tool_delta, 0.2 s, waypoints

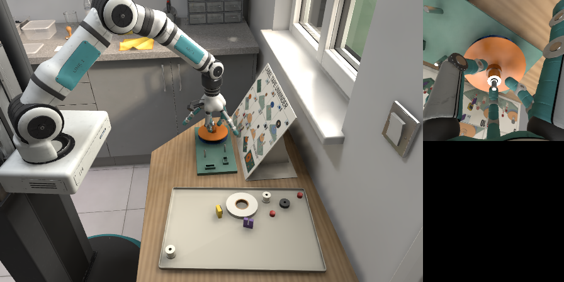R -10 741 1081, 0 100 0, 34 0 94, 43, tips 0 -29 146, 109 -35 133, 17 24 146, -17 24 146, -110 -36 132. Base. Camera 820, -1 60 80, 100 2 0

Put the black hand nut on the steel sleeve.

R500501488500500500502t500499501i503499497m500500500r500500500l498499497 B500500500
